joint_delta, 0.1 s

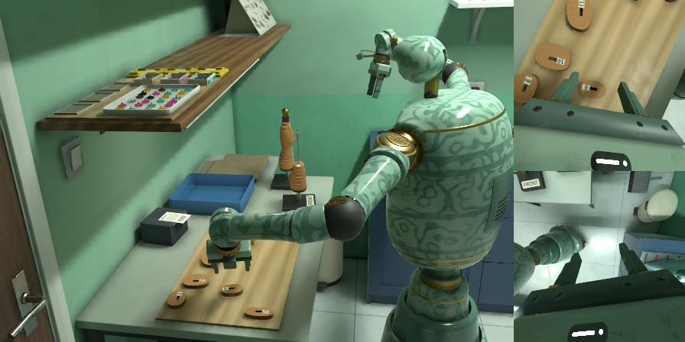R joints 117 70 -85 84 -121 130 -72, 480 -434 322, 11 23 -97, 70 -71 -9, 70. L joints 117 104 -122 92 -87 75 -89, 365 550 79, 33 -38 -86, -74 -67 1, 72. Torso joints 318. Base. Camera -478 1397 843, 61 -70 -38, -77 -64 -5

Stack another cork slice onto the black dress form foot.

R506499499499497506497500 L490488464468539457469500 T497 B500500500
